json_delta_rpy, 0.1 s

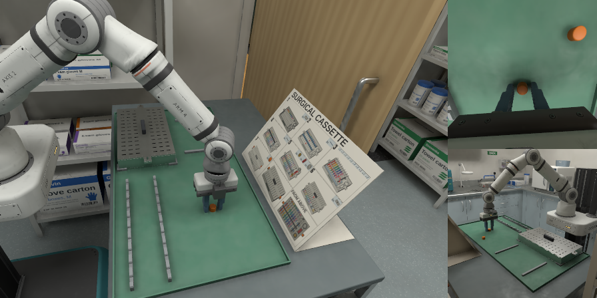R 619 -207 20, 0 0 -100, 100 1 0, 31. Base. Camera 436 -720 640, 29 75 -60, 95 -29 10

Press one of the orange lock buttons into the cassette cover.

{"arm": {"grip": 0.00}}
